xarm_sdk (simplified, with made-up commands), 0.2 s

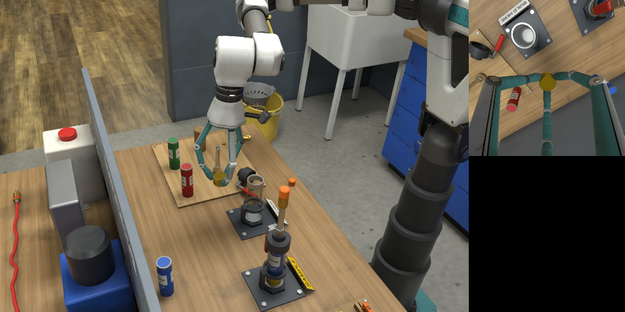R 555 -123 158, 10 6 -99, 88 46 12, 27, tips 0 -18 198, 17 10 199, -18 11 199. Base. Camera 842 607 804, -32 -73 -60, -92 38 2
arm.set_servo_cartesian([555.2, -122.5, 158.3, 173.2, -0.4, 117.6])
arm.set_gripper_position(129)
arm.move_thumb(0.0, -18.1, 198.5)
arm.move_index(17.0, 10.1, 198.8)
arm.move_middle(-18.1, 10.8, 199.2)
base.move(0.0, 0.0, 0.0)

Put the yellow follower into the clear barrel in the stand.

arm.set_servo_cartesian([498.8, -116.9, 169.9, 173.2, -0.4, 128.2])
arm.set_gripper_position(56)
arm.move_thumb(0.0, -7.9, 195.1)
arm.move_index(1.2, 2.1, 193.4)
arm.move_middle(-1.6, 0.8, 193.2)
